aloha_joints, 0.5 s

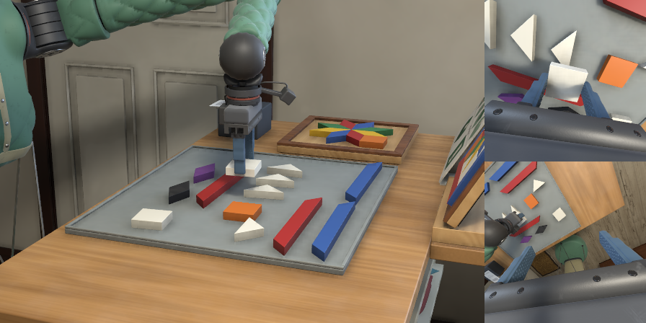R joints 120 30 -91 87 -65 104 -120, 774 -79 448, 0 0 -100, 0 -100 0, 110. L joints 111 39 -116 102 102 -77 83, 785 177 82, -1 4 -100, 41 -91 -4, 56. Torso joints 531. Camera 1659 -901 508, -60 74 -29, 77 63 0
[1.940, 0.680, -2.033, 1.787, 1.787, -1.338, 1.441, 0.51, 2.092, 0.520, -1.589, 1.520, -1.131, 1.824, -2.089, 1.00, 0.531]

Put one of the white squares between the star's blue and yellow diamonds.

[1.991, 0.877, -2.090, 1.865, 1.742, -1.393, 1.300, 0.44, 2.092, 0.520, -1.589, 1.518, -1.131, 1.824, -2.090, 1.00, 0.530]
